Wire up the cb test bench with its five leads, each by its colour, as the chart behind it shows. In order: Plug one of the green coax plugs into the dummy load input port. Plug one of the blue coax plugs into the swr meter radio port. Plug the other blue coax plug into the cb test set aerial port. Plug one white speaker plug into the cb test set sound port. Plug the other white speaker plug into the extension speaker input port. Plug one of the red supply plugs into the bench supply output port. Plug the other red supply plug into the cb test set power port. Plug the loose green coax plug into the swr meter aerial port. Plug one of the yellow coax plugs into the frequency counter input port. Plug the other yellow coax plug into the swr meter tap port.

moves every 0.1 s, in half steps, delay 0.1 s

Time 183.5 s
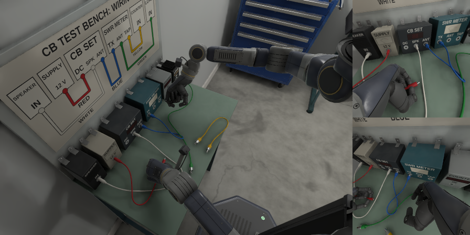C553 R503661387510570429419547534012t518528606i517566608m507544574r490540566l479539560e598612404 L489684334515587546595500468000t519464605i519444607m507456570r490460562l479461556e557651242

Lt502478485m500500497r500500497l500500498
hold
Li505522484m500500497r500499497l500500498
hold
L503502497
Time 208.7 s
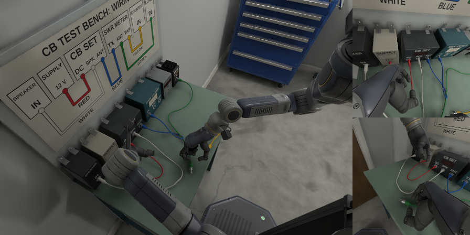C553 R519676334500589455400500501012t518527606i517566608m507544574r490540566l479539560e622638376 L476660336559571539580455460012t517472606i518434608m506456574r490460566l478461560e525643260

L501498497499518496500
hold
hold
hold
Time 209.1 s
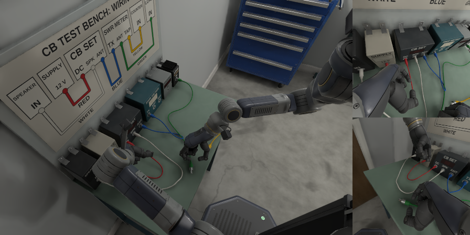C553 R520676334500589455400500501012t518527606i517566608m507544574r490540566l479539560e622638376 L476660335565569532574453452012t517472606i518434608m506456574r490460566l478461560e521641261

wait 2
R502500499 L502502499
hold
R502500499
hold
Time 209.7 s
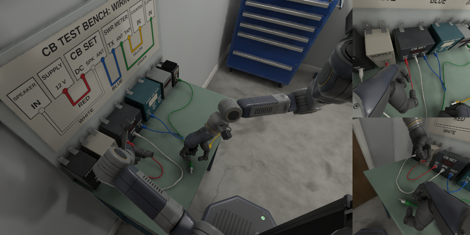C553 R520676334500589455400500501012t518527606i517566608m507544574r490540566l479539560e622638376 L476661336565569532574453452012t517472606i518434608m506456574r490460566l478461560e521641261

hold
R494512489
R486526480
R485530478
R490526485
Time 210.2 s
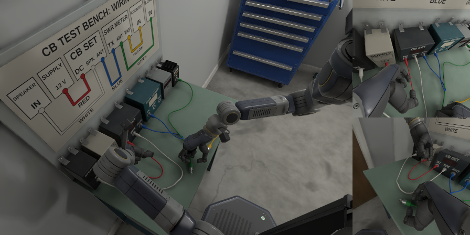C553 R518679332500589455400500501012t518527606i517566608m507544574r490540566l479539560e620639374 L476661336564569532574453452012t517472606i518434608m506456574r490460566l478461560e521641261

R495524493
R499522498
R502514499
R504506499
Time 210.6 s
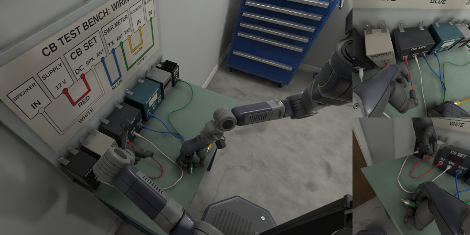C553 R516684330500589455400500501012t518527606i518566607m507544574r490540566l479539560e619640373 L476661335564569532574453452012t517472606i518434608m506456574r490460566l478461560e521641261

Rt499500501
Ri500501501
Rt499504501i500497501
R503502497t499505501i500496501
R503500497
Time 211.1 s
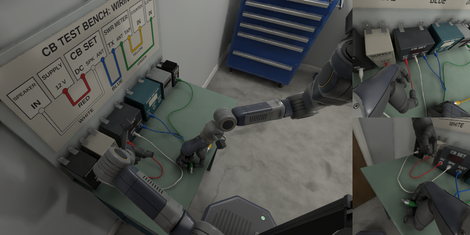C553 R516684330499589455400500501012t518528606i518566607m507544574r490540566l479539560e619640373 L476661336564569532574453452012t517472606i518434608m506456574r490460566l478461560e521641261

Ri500495500
R502500499t500502500i501495500
Ri501495500
Rt500502500i501495500
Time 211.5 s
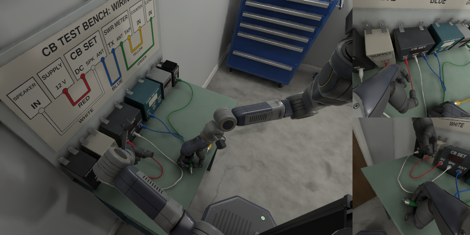C553 R516684330500589455400500501004t518532607i518560608m507544574r490540566l479539560e619640373 L476661336564569532574453452012t517472606i518434608m506456574r490460566l478461560e521641261

Rt500503498i501496498r500500499
Rt501512493i502488492m500500498r500500497l500500498
Rt502521487i504481486m500500497l501500497
Rt502517490i503484489r500500497
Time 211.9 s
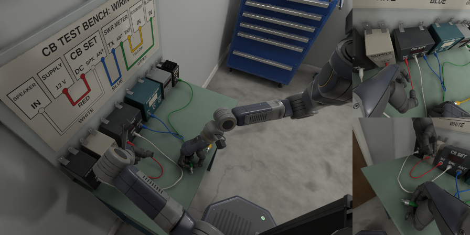C553 R516684330500589455400500501002t518533606i519558608m507544574r490540566l479539560e619640373 L476661336564569532574453452012t517472606i518434608m506456574r490460566l478461560e521641261

R501488497t502514493i503487493m500500497r500500497l501501497
R501478497t501510495i502490495m500500497r500500497
R502474499m500500497r500500497l500500498
R502474499m500500497r500500497l500500498
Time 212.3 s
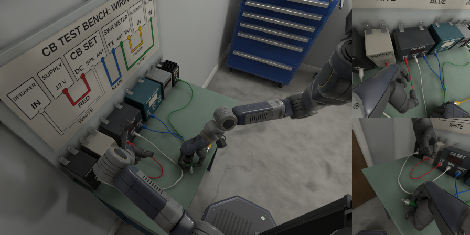C553 R516682330500589455400500501001t518534606i519557607m507544569r490540561l479540555e618640373 L476661336564569532574453452012t517472606i518434608m506456574r490460566l478461560e521641261

R502474499
R501478497m500500497r500501497l500501498
R501486497
Rm500500497l500501498
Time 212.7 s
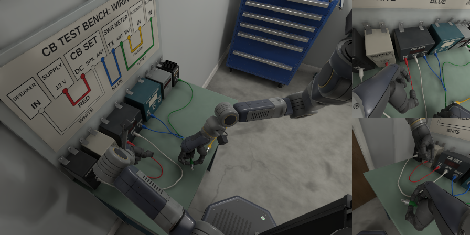C553 R516677330500589455400500501001t518534606i520557607m507544566r490540559l479540553e618640373 L476661336564569532574453452012t517472606i518434608m506456574r490460566l478461560e521641261

hold
Rm500501498r499501499
R502498499500502500500
R500488506499508498500
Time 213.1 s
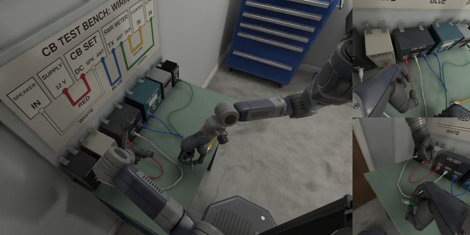C553 R516676330500589455400500501001t518534606i520557607m507544563r490541557l478541551e618640373 L476661336564569532574453452012t517472606i518434608m506456574r490460566l478461560e521641261

R496474512500514496500r500502499
R493464520502524495500
R491462527502530493500
R491464531499534492500
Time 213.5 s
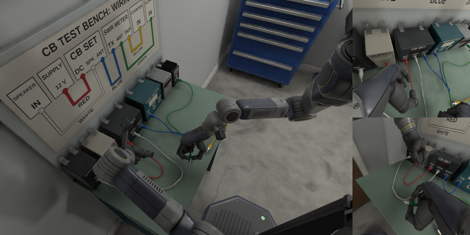C553 R515670334496590456401503515001t518534606i520557607m507545563r490543556l478541551e618642371 L476661336564569532574453452012t517472606i518434608m506456574r490460566l478461560e521641261

R491470531499534492500
R491474531501534491500
R491478531499536492500
R492482531499536492500
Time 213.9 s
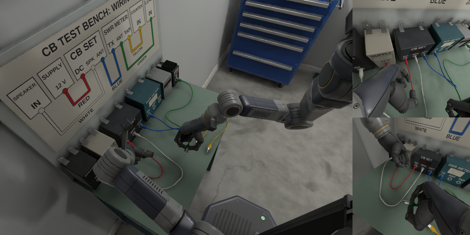C553 R512664341491590457409510540001t518534606i520557607m507545563r490543556l478541551e614645364 L476661336564569532574453452012t517472606i518434608m506456574r490460566l478461560e521641261

R492484531499534492500
R492486531497534493500
R491490531495534493500
R491492533495534491500t502511495i501490495
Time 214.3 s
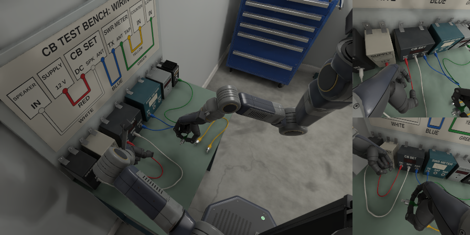C553 R510661348485589458423516562001t518534606i520557607m507545563r490543556l478541551e609647360 L476661335564569532574453452012t517472606i518434608m506456574r490460566l478461560e521641261

R489492534497534493500
R489494532497536493500
R491496531495536493500
R489496532494534496500
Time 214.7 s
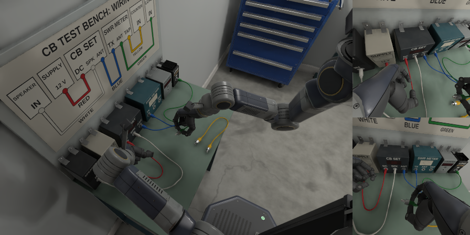C553 R507660356479589459443523579001t518534606i520557608m507545563r490543556l478541551e602646364 L476661336564569532574453452012t517472606i518434608m506456574r490460566l478461560e521641261

R489498532494534496500
R489500534493536494500
R489502534493536494500e472488523
R487504533492534497500e474488523
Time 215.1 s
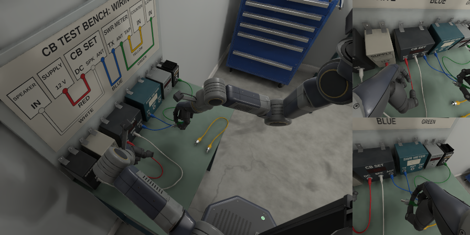C553 R504660363472588461467529590001t518534606i520557608m507545563r490543556l478541551e597645368 L476661335564569532574453452012t517472606i518434608m506456574r490460566l478461560e521641261

R487506533492534497500
R488508535492534497500
R486508535493534498500
R485510534493534498500
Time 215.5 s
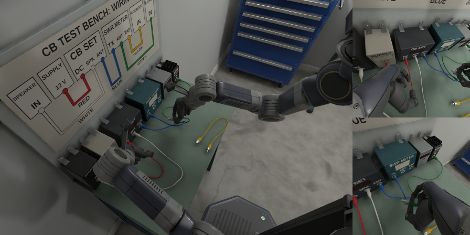C553 R500661370466587464489535593001t518534606i520557608m507545563r490543556l478541551e591642371 L476661336564569532574453452012t517472606i518434608m506456574r490460566l478461560e521641261

R483514534491534499500
R483518534491536499500
R482520537492536501500
R480522538492534501500
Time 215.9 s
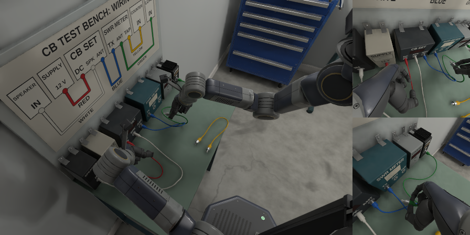C553 R495665379456585469517542589001t518534606i520557608m507545563r490543556l478541551e586641372 L476661336564569532574453452012t517472606i518434608m506456574r490460566l478461560e521641261

R478528538492534501500e476486511
R476534537493534503500t503511494
R473538536493532503500
R477532530494524502500t503513493i501487493
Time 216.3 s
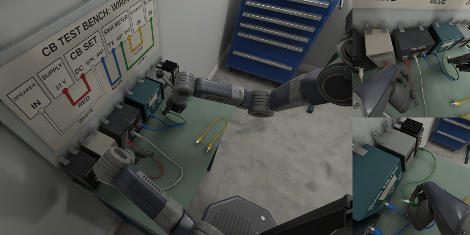C553 R490672388448582476538548579001t519534606i520557608m507545563r490543556l478541551e582639374 L476661336564569532574453452012t517472606i518434608m506456574r490460566l478461560e521641261

R484524521496516501500t502516491i502485491
R493512509
Rt501511495i500490494l500501499
R502498499
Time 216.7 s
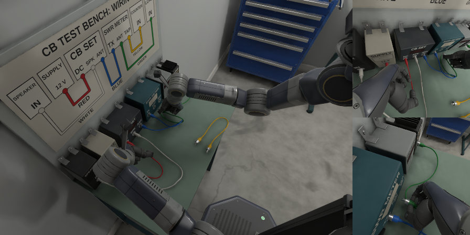C553 R486676392445581479546550574001t520534606i519557608m507545563r490543556l478541551e578637374 L476661336564569532574453452012t517472606i518434608m506456574r490460566l478461560e521641261

hold
hold
hold
hold
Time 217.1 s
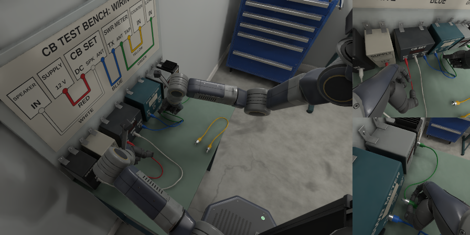C553 R486676392445581479546550574001t520534606i519557608m507545563r490543556l478542550e578637374 L476661336565569532574453452012t517472606i518434608m506456574r490460566l478461560e521641261

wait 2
R498498501501498502500
R493498503501494504500
R489498504501494504500
R489498504503494503500
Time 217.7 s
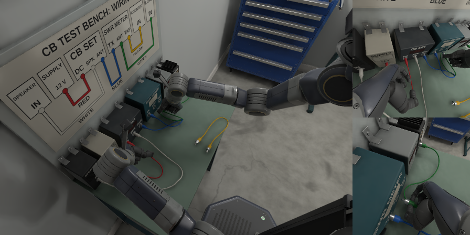C553 R485676393445580478543550575001t520534606i519557608m507545563r490543556l478542550e578637374 L476661336564569532574453452012t517472606i518434608m506456574r490460566l478461560e521641261

R491498504
R491498504
R491498504
R493498505
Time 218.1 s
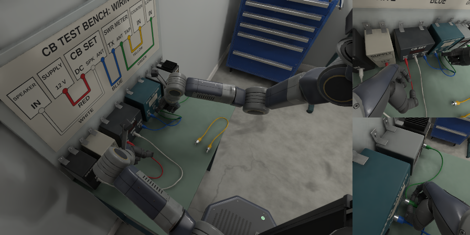C553 R482676394445580478541549577001t520534606i519557608m507545563r490543556l478542550e577636374 L476661336564569532574453452012t517472606i518434608m506456574r490460566l478461560e521641261

hold
Rt501513493i502487492
Rt501515491i502485490
Rt501518490i503483489
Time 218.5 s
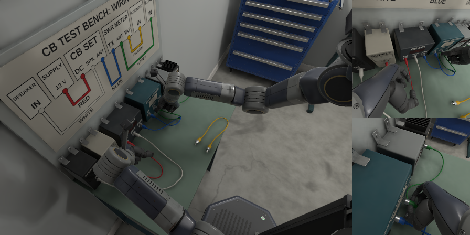C553 R482676394445580478541549577001t519534606i518557608m507545563r490543556l478542550e576636375 L477661335564569532574453452012t517472606i518434608m506456574r490460566l478461560e521641261

Rt502521487i504481486
R498500501t503523485i505479484
R496500501
R494498502
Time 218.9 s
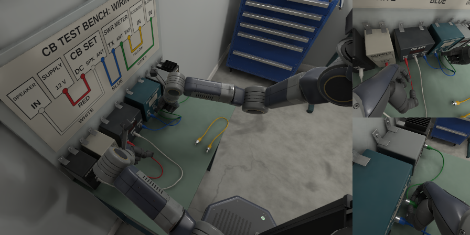C553 R482676394445580478541549577001t519535606i519557607m507545563r490543556l478542550e576635375 L476661335564569532574453452012t517472606i518434608m506456574r490460566l478461560e521641261

R493498505i505479485
R491498505
R489496504
R488496507
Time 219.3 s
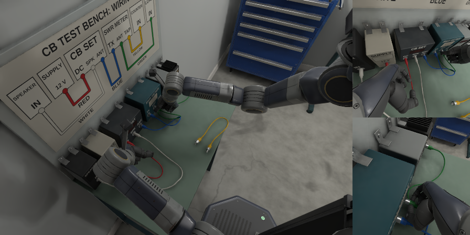C553 R481676395445580478541549577001t519535606i519557607m507545563r490543556l478542550e574635375 L477661335564569532574453452012t517472606i518434608m506456574r490460566l478461560e521641261

R486496508
R484496508
R485496506
R487496505t503522486
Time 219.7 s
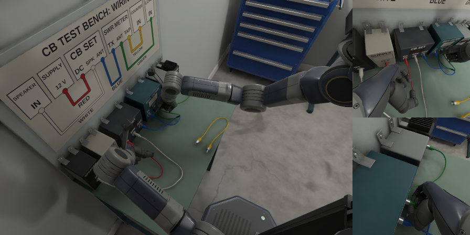C553 R479676395445580478541549577001t518535605i518557607m507545563r490543556l478542550e573634375 L477661335564569532574453452012t517472606i518434608m506456574r490460566l478461560e521641261

hold
hold
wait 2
R493496503
R499498503
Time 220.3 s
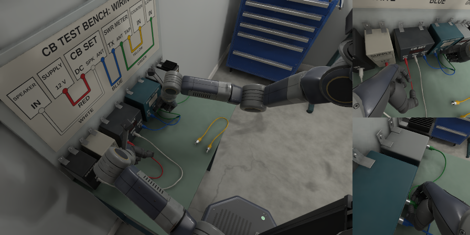C553 R479676395445580478541550576001t518535605i518557607m507545563r490543556l478542550e573634376 L477661335564569532574453452012t517472606i518434608m506456574r490460566l478461560e521641262

R504498500
R507500497
hold
hold
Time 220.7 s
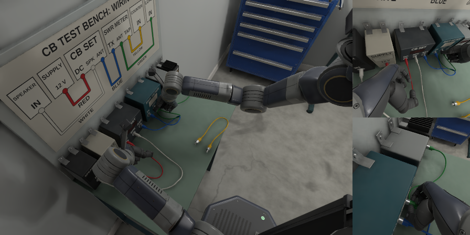C553 R480676396444580478541550577001t518535606i519557607m507545563r490543556l478542550e574635375 L476661336565569532574453453012t517472606i518434608m506456574r490460566l478461560e521641261

R502498499t501516491i503484490
R499498498t500506497i501494497
Rt500499500i500501500
Rt500498500i499502500
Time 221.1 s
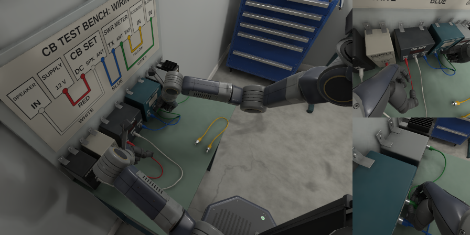C553 R480676396445580478541549577001t518535606i519557608m507545563r490543556l478542550e574635375 L476661335564569532574453452012t517472606i518434608m506456574r490460566l478461560e521641261

R500500500t500497500i500503500
R500498500t500496500i499503500
R508484503t499493502i499506500m500499505r500498504l500498503e502496512
R517470506t499495501m500499506l501497504e509496514
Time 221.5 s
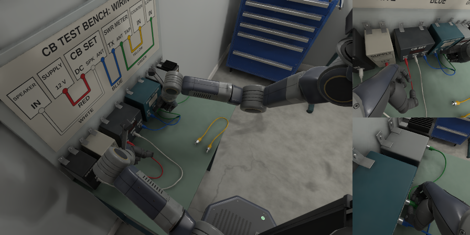C553 R480676396445580478541549577006t518531606i518561608m507545563r490543556l478542550e574634375 L476661336565569532574453452012t517472606i518434608m506456574r490460566l478461560e521641261

R527468503506496500500t500499500m499500507r500498507l500498504
R529470491513494501500t500501499m499500506r500500504l501498504
R535474478522492502500m500500505r500500503l501499505
R540474470529488502500t500501500m500500502r500500502
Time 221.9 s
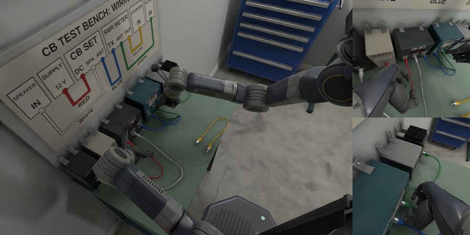C553 R484670396445581480539546580012t518528607i517566608m506544570r490541562l478539555e578636376 L476661336564569532574453452012t517472606i518434608m506456574r490460566l478461560e521641261

R544474464531486503500m500500502r500500502
R542474465529488504500r500500502
R534480472524490502500
R523486481518494502500m500500501r500499501l500500501
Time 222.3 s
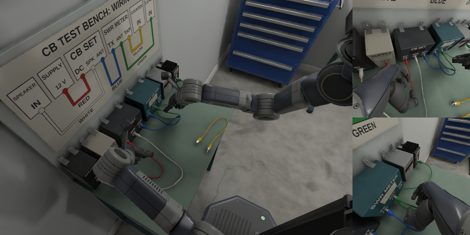C553 R493665390444582493530528591011t518529607i517566608m506544573r490541564l479539559e587642371 L476661335565569532574453452012t517472606i518434608m506456574r490460566l478461560e521641261

R512492491509496501500r500499501e510502498
R505496496
hold
hold
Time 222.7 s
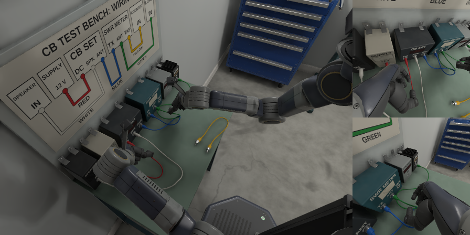C553 R496663388444582498527520594011t518529607i517566608m506543574r490540566l479539560e591643369 L476661335565569532574453452012t517472606i518434608m506456574r490460566l478461560e521641261

B500499500
B498492500
B494480500
B489466500
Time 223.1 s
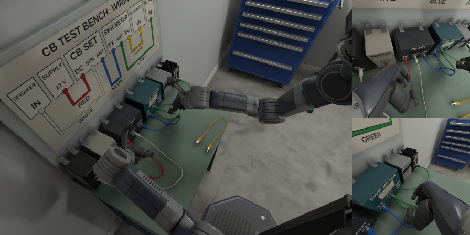C553 R497663388444583498527520594011t518529607i517566608m506543574r490540566l479539560e592643370 L477661336565569532574453452012t517472606i518434608m506456574r490460566l478461560e522641262

B485455500
B483447499
B482443499
B483445500
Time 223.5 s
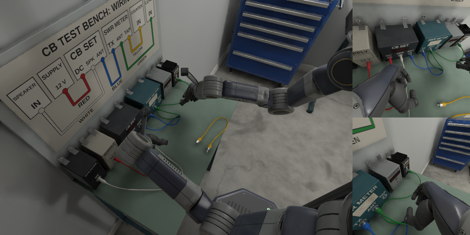C553 R511663402444583498527521594011t518529607i517566608m506543574r490540566l479539560e606643383 L491661350565569532574453452012t517472606i518434608m506456574r490460566l478461560e535641276

B485451501
B488460500
B491472500
B495486500
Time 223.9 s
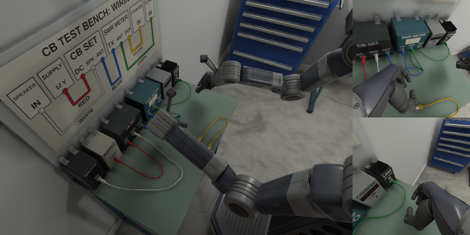C553 R527663419443582498527521594011t518529607i517566608m506543574r490540566l479539560e621643400 L507661367564570532574453453012t517472606i518434608m506456574r490460566l478461560e551641292

hold
hold
hold
hold
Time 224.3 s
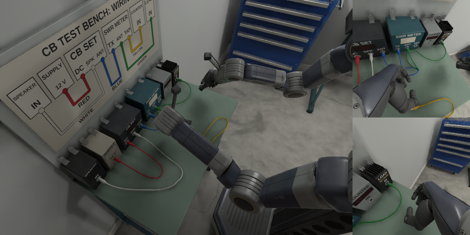C553 R529663420444583498527520594011t518529607i517566608m506543574r490540566l479539560e624643402 L509661368565569532574453452012t517472606i518434608m506456574r490460566l478461560e554641294

hold
hold
hold
hold
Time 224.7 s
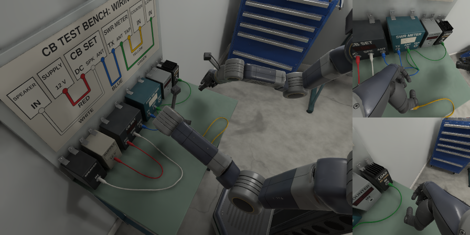C553 R529663421444583498527521594011t518529607i517566608m506543574r490540566l479539560e624643402 L510661369564569532574453452012t517472606i518434608m506456574r490460566l478461560e554641295

hold
R500496496500498500500
R495492487503492501500
R483484472506482504500e496492512
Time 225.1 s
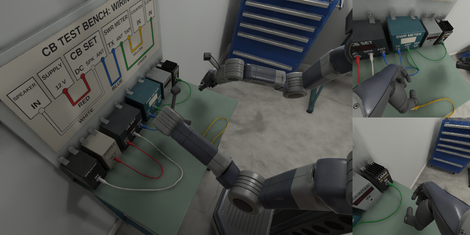C553 R529663421444583498526521594011t518529607i517566608m506543574r490540566l479539560e624643402 L509661369565569532574453452012t517472606i518434608m506456574r490460566l478461560e554641295

R473478451508470505500e494488524
R467474431512460504500e492484529
R468474410515450505500e491482533
R477476393517442504500e493478537
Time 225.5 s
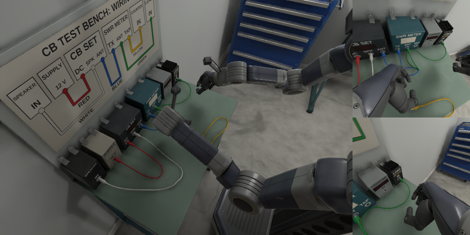C553 R524658410443581491505515599011t518529607i517566608m506543574r490540566l479539560e623641406 L510661369565569532574453452012t517472606i518434608m506456574r490460566l478461560e554641295

R491484381516436502500e493474539
R508494375515432501500e493470539
R525506375514434497500e496470540
R541516382513436495500e495470536
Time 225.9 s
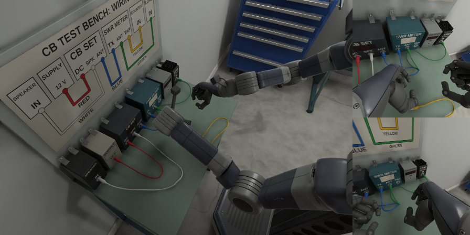C553 R522655385449582475459502591011t518529607i517566608m506543574r490540566l479539560e621636414 L510661369565569532574453452012t517472606i518434608m506456574r490460566l478461560e554641295

R553522392511440494500e496470534
R560524411508448493500e498472529
R557524431505458492500e496476523
R547520450503470492500e496482519
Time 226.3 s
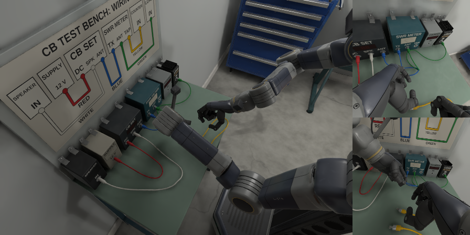C553 R533660361467587464424498565011t518529607i517566608m506543574r490540566l479539560e621630421 L510661369565569532574453452012t517472606i518434608m506456574r490460566l478461560e554641295

R535512468502480495500
R518506485501490497500 L502498499
hold
hold
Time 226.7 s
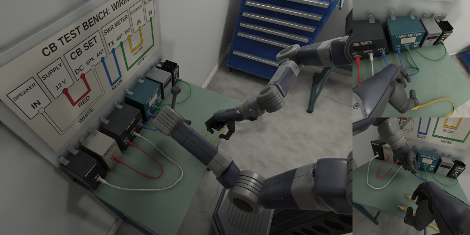C553 R541663354476589461415500552011t518529607i517566608m506543574r490540566l479539560e621627424 L510661369565569532574453452012t517472606i518434608m506456574r490460566l478461560e554641295

hold
R502498499
Rt500498500i500501500 L500498500
R502498499495500504500 L487498505
R501502497489500506500 L473498513
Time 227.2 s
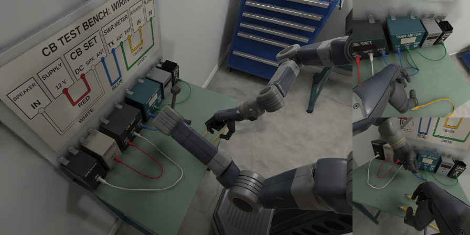C553 R541663354476589461414500552012t518528607i517566608m506544574r490540566l479539560e621627424 L509661369565569532574453452012t517472606i518434608m506456574r490460566l478461560e554641295

R502528499494500502500 L460498518
R502556499504500499500 L452500520
R501558497507500497500 L458500518
R501544497507500495500e491504493 L471498513
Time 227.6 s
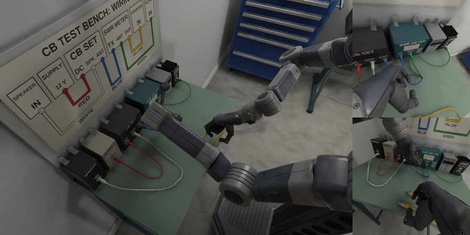C553 R541671354475588459414500552013t518527607i517567608m506544574r490540566l479539560e624629423 L500661373565569532574453452012t517472606i518434608m506456574r490460566l478461560e547636298

R502524499 L487498505
R503506501502500499500
L502498499
hold
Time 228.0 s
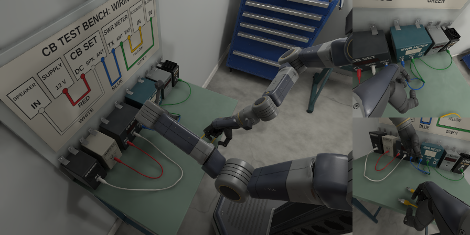C553 R541676354477589461414500552013t518527607i517567608m506544574r490540566l479539560e624629422 L497661374565569532574453452012t517472606i518434608m506456574r490460566l478461560e544633300

R499502498
R488512492
R478524487
R479528489
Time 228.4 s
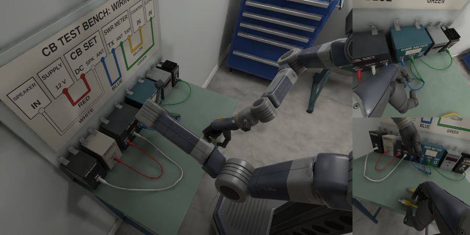C553 R539677353477589461414500552013t518527607i517567608m506544574r490540566l479539560e623630421 L497661375565569532574453452012t517472606i518434608m506456574r490460566l478461560e544633300

R486526490
R494524496
R501522497
R502514499
